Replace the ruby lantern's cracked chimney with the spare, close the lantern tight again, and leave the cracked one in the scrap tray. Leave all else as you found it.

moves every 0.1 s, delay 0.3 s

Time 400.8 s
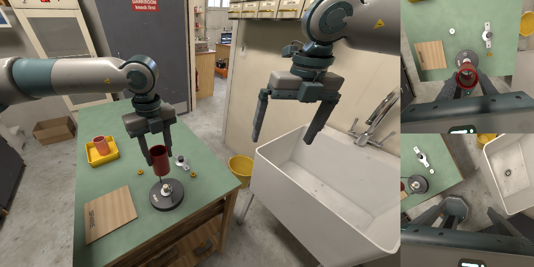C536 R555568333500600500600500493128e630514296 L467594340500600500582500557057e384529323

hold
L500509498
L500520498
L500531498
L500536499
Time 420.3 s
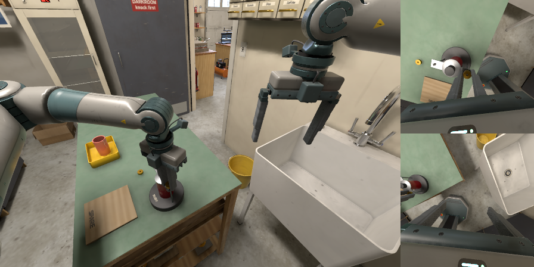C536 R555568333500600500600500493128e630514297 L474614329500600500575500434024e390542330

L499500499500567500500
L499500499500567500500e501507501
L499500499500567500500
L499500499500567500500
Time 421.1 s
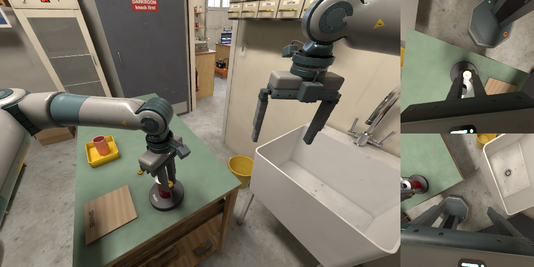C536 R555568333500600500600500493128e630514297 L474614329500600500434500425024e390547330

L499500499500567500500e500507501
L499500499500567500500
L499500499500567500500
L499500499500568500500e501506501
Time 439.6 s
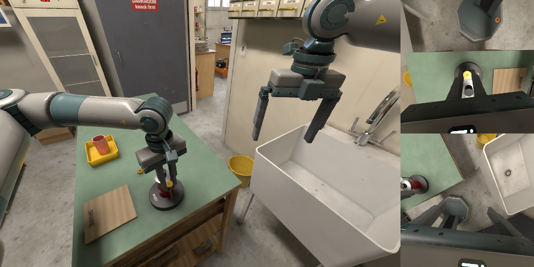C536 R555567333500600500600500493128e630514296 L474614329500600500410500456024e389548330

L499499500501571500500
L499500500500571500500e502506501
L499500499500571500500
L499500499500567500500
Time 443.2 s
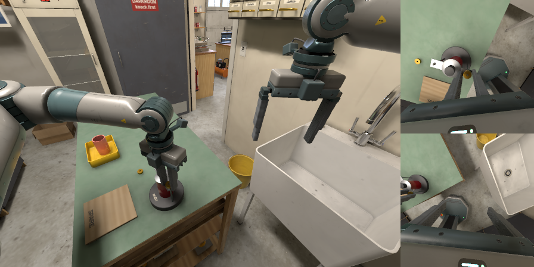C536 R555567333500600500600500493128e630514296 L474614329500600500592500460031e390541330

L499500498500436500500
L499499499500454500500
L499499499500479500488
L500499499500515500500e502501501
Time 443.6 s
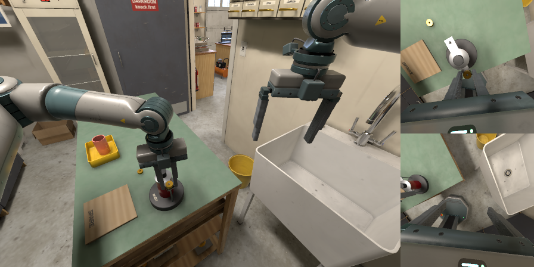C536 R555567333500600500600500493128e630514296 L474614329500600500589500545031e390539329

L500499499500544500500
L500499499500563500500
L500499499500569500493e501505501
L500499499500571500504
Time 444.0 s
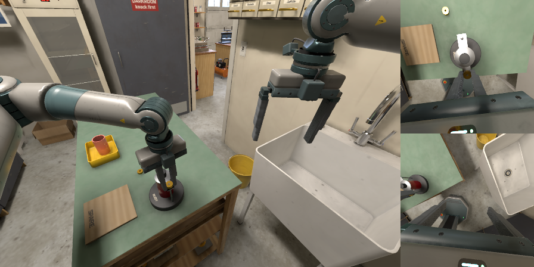C536 R555568333500600500600500493128e630514296 L474614329500600500589500545024e390539329

L499499499500571500500
L499499499500571500500
L499499499500571500500e500507501
L499499499500571500500
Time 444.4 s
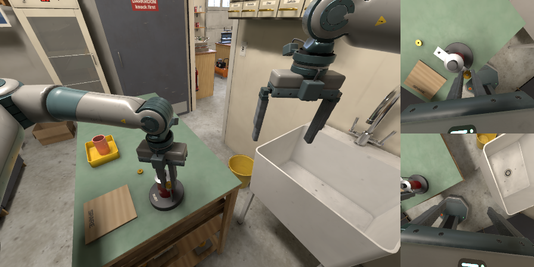C536 R555567333500600500600500493128e630514296 L474614329500600500597500475024e390540329

L499499499500571500500
L499499499500571500500e499506501
L499499499500571500500
L499499499500571500500
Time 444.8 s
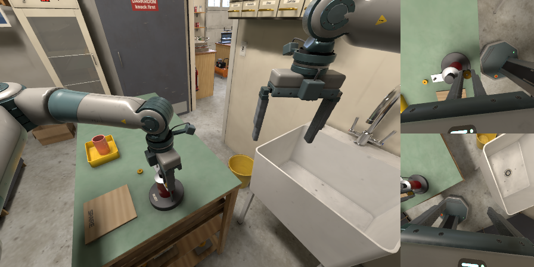C536 R555567333500600500600500493128e630514296 L474614329500600500538500407024e390543330

L499499499500571500500
L499499499500571500500e500506501
L499499500500570500500
L499499500500561500500
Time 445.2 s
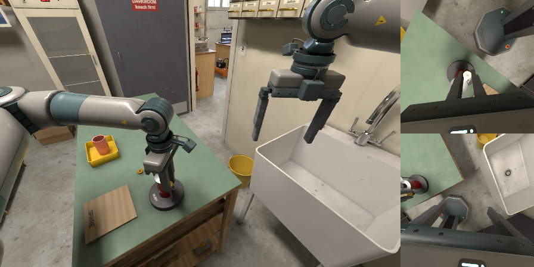C536 R555567333500600500600500493128e630514296 L474614329500600500466500406024e390545330

L499499500500550500500
L499499500501542500500
L499499500501539500500e500503500
L499499500501539500500
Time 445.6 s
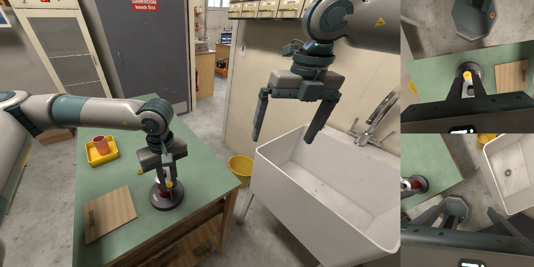C536 R555568333500600500600500493128e630514297 L474615329500600499407500462024e390548331

L499499500500537500500
L499499500500530500500
L499499500500522500500
L499499499500495500500
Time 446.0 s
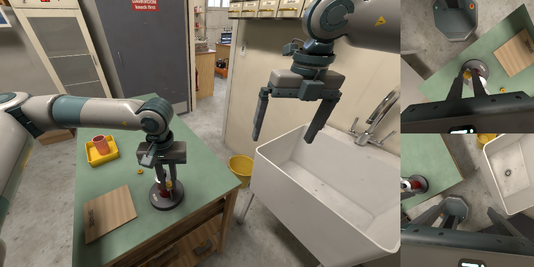C536 R555567333500600500600500493128e630514296 L474614329500600500400500507024e390549331

hold
hold
hold
hold
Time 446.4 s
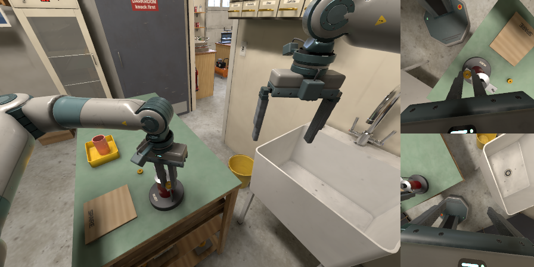C536 R555567333500600500600500493128e630514296 L474614329500600500402500517024e390549330

L499499499500499500510
hold
hold
hold
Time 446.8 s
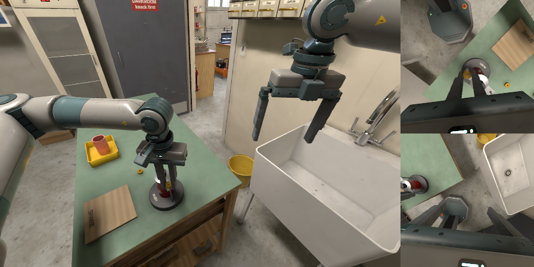C536 R555567333500600500600500493128e630514296 L474614329500600500401500511024e390549331

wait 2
L500488499
L499476500501499500500
L492466506501491500500
L483465514500480500503e486479489
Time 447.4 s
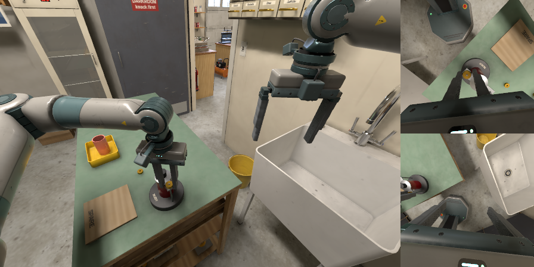C536 R555567333500600500600500493128e630514296 L474614329500600499401500511034e390549330

L470475526500465500500e474484482
L460487534500454500500
L454496540500447500500
L452499541500445500500
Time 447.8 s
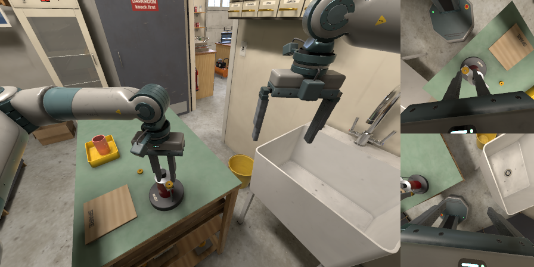C536 R555567333500600500600500493128e630514296 L472605331500600500400500502037e387544329

L452501542500444501500
L453505541500444501503e477502482
L457516537501443501500
L461528533501443501500
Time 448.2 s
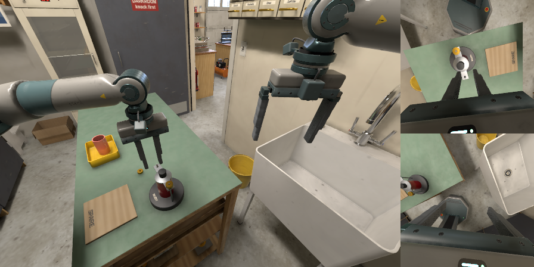C536 R555567333500600500600500493128e630514296 L458602344500600499415500447037e377542321

L468542527501444501500
L474550523501444501500
L479554519501446501500
L481552517501449500500e495523497
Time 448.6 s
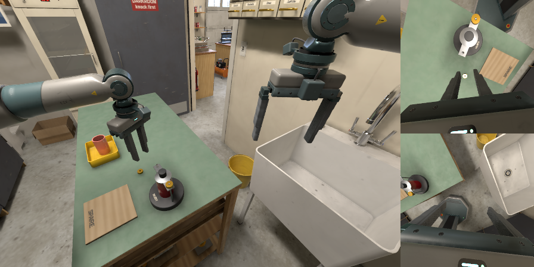C536 R555567333500600500600500493128e630514296 L443606357500600499466499406040e369544316

L484544513501458500500
L488533509501468500500
L493518505501481500500
L498508502501491500500
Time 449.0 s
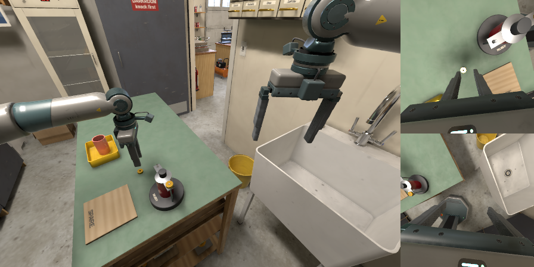C536 R555567333500600500600500493128e630514296 L435624365500600499529499404040e367553314

hold
hold
hold
hold
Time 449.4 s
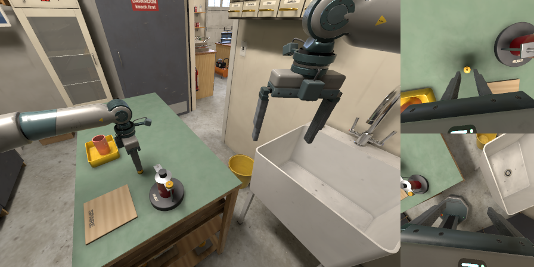C536 R555567332500600500600500493128e631514296 L432633367500600499556499417040e366557313

hold
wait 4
L501508499
L502517499
L501523498
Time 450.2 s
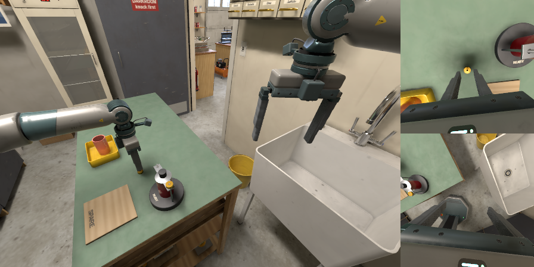C536 R555567333500600500600500493128e630514296 L432633368500600500556500417040e366557314

L501522499
L500518499
L500514499
L500508499
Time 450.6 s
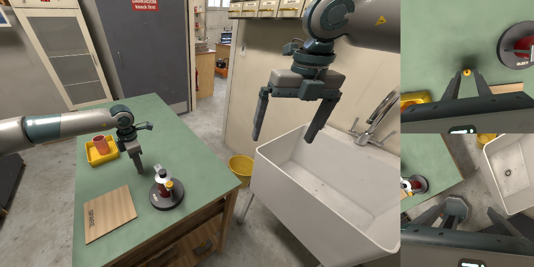C536 R555567333500600500600500493128e630514296 L432639367500600499556499417040e367560314

hold
hold
L500500499501500501479
hold
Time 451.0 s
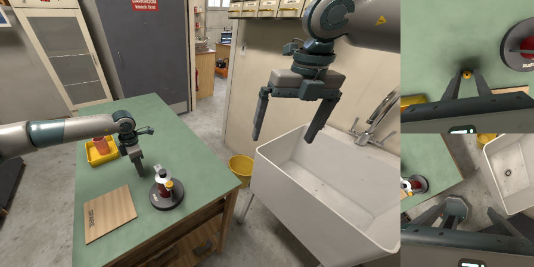C536 R555567333500600500600500493128e630514296 L432643367500600500556499417040e367562314

L501499499
hold
hold
L500499499500500500494
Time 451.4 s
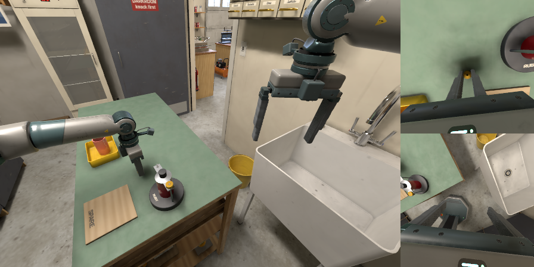C536 R555567333500600500600500493128e630514296 L432644368500600500556501417024e367562314

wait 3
L501485498500496500500
L503471497500490500500
L508456495500473500500e501480503
L513449492500455500500e504476504
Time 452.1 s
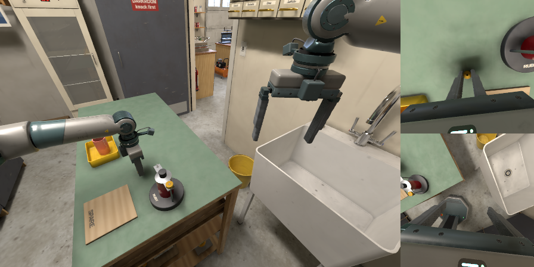C536 R555567333500600500600500493128e630514296 L432644367499600500556501417024e367562314

L517446490500442500500e507474506
L518446488499437500500e509475507
L518447488499435500500e510475507
L518447488500435500500e508474505
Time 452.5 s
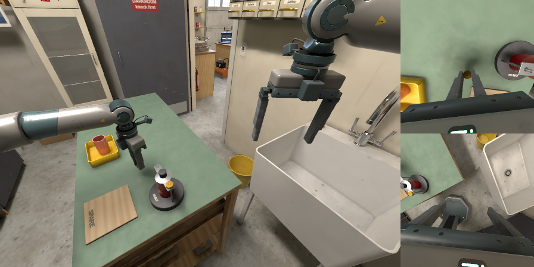C536 R555568332500600500600500493128e631514296 L435630366500600501581501441024e367557314

L520452487500436500500e512473507
L525460484500438500500
L530468481499439500500e518468509
L536476478499439500500e522453507
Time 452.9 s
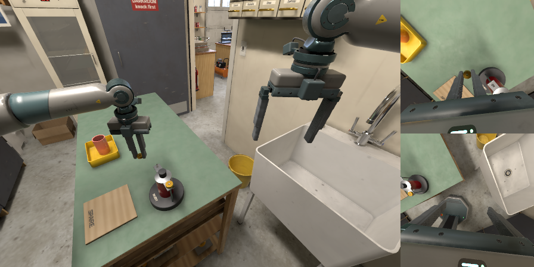C536 R555567333500600500600500493128e630514296 L442610362500600500598500522024e370545316

L539482476499440500500e528437504
L537487477500447500500e528441502
L530490480500457500500e525456502
L518493487500473500500e516476502
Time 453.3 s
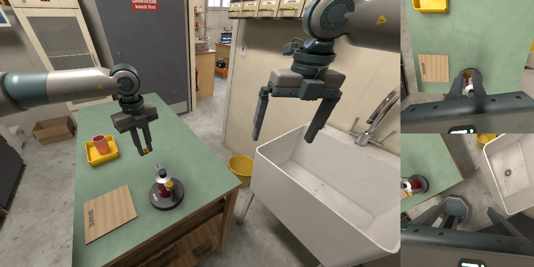C536 R555567333500600500600500493128e631514296 L451602356500600500566500575024e374536318

L508497494500486499500
hold
hold
hold
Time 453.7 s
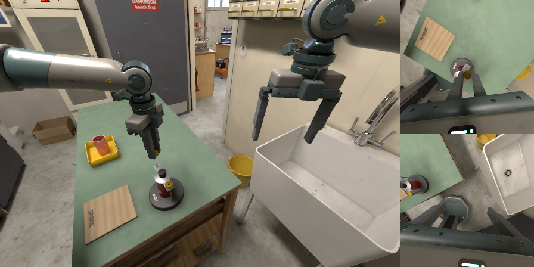C536 R555568333500600500600500493128e630514297 L460599350500600500524500597024e383519319

hold
hold
L498505499
L497512499
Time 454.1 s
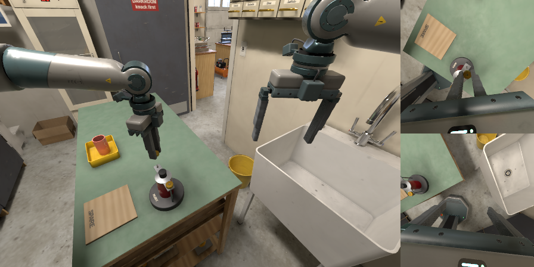C536 R555568333500600500600500493128e630514296 L461599350500600500523500597024e383519318

L497522499
L498527499
L499525499
L500519499
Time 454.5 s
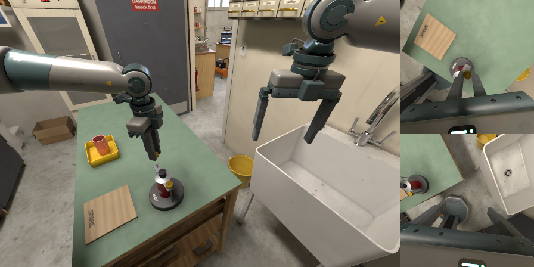C536 R555568333500600500600500493128e630514296 L460601350500600500523500597024e382520318

L500513499
L500510499
L500509499
L500508499
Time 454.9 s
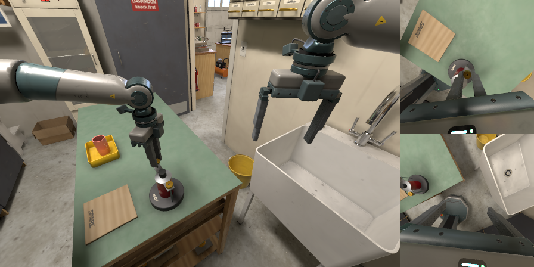C536 R555568333500600500600500493128e630514296 L460610350500600500523500597024e382525320

hold
hold
hold
L500500499500522500500e503502502
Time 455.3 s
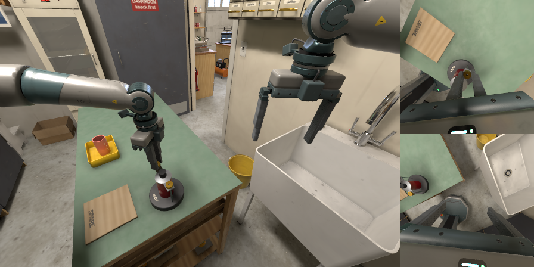C536 R555568333500600500600500493128e630514296 L460613350500600500523500597024e382526321

L500500499500543500500
L500500499500560500500
L500500499500565500500
L500500499500566500500e500509503
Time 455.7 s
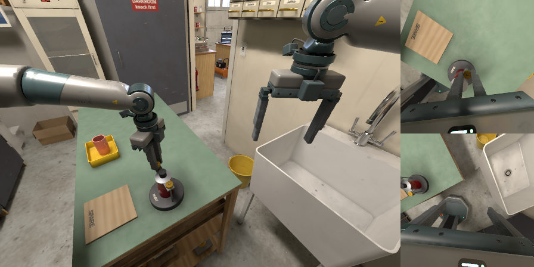C536 R555567333500600500600500493128e630514296 L460613351500600500542500591024e382527321

L500500499500566500500
L500500499500566500500
L500500499500566500500e499508502
L500500499500566500500
